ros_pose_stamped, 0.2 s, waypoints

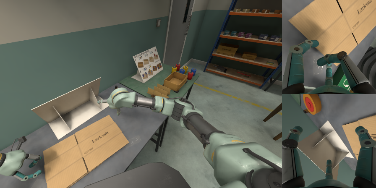R 647 -9 196, 68 20 -71, -61 69 -39, 142, tips 0 -82 146, 71 41 146, -70 41 147. L 449 381 88, 15 -45 -88, 20 -86 47, 52, tips 0 -23 112, 35 -19 147, -34 -19 147. Base. Head -18 40. Camera 107 -24 701, 73 -24 -65, -31 -95 0
right_pose: {position: {x: 0.6474, y: -0.0087, z: 0.1962}, orientation: {x: -0.386, y: 0.840, z: -0.057, w: 0.377}}
right_gripper: {position: 0.1421}
right_thumb: {thumb_x: 0.0000, thumb_y: -0.0816, thumb_z: 0.1463}
right_index: {index_x: 0.0705, index_y: 0.0412, index_z: 0.1464}
right_middle: {middle_x: -0.0705, middle_y: 0.0411, middle_z: 0.1468}
left_pose: {position: {x: 0.4492, y: 0.3812, z: 0.0876}, orientation: {x: 0.963, y: 0.118, z: 0.049, w: 0.238}}
left_gripper: {position: 0.0519}
left_thumb: {thumb_x: 0.0000, thumb_y: -0.0230, thumb_z: 0.1123}
left_index: {index_x: 0.0347, index_y: -0.0194, index_z: 0.1468}
left_middle: {middle_x: -0.0339, middle_y: -0.0194, middle_z: 0.1468}
base: {forward: 0.0000, left: 0.0000, turn_left: 0.000}
head: {pan: -0.314, tilt: 0.698}

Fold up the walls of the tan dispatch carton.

right_pose: {position: {x: 0.6348, y: 0.0135, z: 0.1395}, orientation: {x: -0.514, y: 0.777, z: -0.084, w: 0.353}}
right_index: {index_x: 0.0706, index_y: 0.0413, index_z: 0.1463}
right_middle: {middle_x: -0.0707, middle_y: 0.0413, middle_z: 0.1467}
left_pose: {position: {x: 0.4316, y: 0.4061, z: 0.0854}, orientation: {x: 0.953, y: 0.161, z: 0.047, w: 0.251}}
left_gripper: {position: 0.0522}
left_thumb: {thumb_x: 0.0000, thumb_y: -0.0231, thumb_z: 0.1148}
left_index: {index_x: 0.0348, index_y: -0.0197, index_z: 0.1470}
left_middle: {middle_x: -0.0339, middle_y: -0.0194, middle_z: 0.1471}
